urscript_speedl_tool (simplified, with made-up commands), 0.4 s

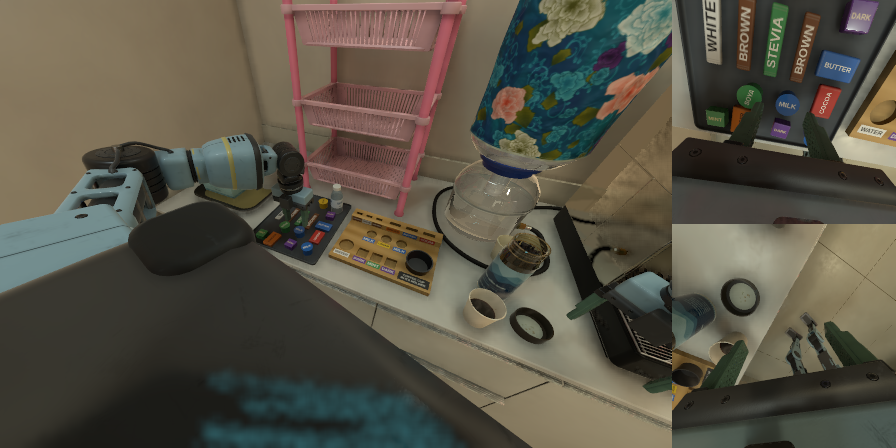R 444 388 129, 0 100 0, 30 0 -95, 100. L -126 477 529, -1 100 0, 91 1 -42, 52. Base. Head 39 43. Camera 549, 0 68 73, 100 0 0

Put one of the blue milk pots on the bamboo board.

right: speedl(in_tool([0.000, 0.000, 0.000, 0.00, 0.00, 0.00]), a=5)
right: rq_move(23)
left: speedl(in_tool([0.000, -0.005, 0.000, 0.00, 0.00, 0.00]), a=5)
left: rq_move(144)
set_base([0.000, 0.000, 0.000])
set_head([0.00, 0.00])
